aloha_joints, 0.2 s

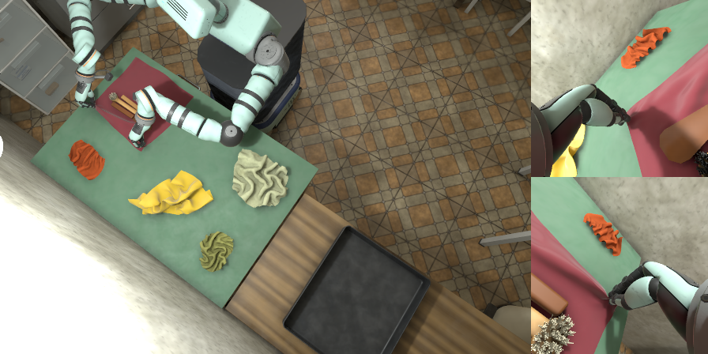R joints 100 86 -66 111 -137 75 -143, 660 -268 30, 8 0 -100, 100 1 8, 0, tips 11 32 105, 18 38 104, 3 41 106. L joints 107 35 -58 94 82 -115 112, 662 -16 32, 8 0 -100, -100 -1 -8, 0, tips 11 -43 103, 18 -36 103, 3 -41 105. Torso joints 35. Base. Camera 755 624 1245, -19 -15 -97, -58 82 -1
[1.867, 0.606, -1.018, 1.633, 1.434, -2.014, 1.963, 0.00, 0.011, -0.043, 0.103, 0.018, -0.036, 0.103, 0.003, -0.041, 0.105, 1.752, 1.499, -1.144, 1.943, -2.394, 1.309, -2.499, 0.00, 0.011, 0.032, 0.105, 0.018, 0.038, 0.104, 0.003, 0.041, 0.106, 0.035, 0.000, 0.000, 0.000]

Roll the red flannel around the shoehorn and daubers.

[1.875, 0.622, -1.028, 1.699, 1.418, -2.048, 2.020, 0.01, 0.015, -0.054, 0.095, 0.016, -0.030, 0.099, 0.004, -0.036, 0.102, 1.743, 1.536, -1.129, 2.006, -2.441, 1.294, -2.444, 0.00, 0.017, 0.068, 0.084, 0.015, 0.019, 0.093, 0.004, 0.027, 0.098, 0.035, 0.000, 0.000, 0.000]
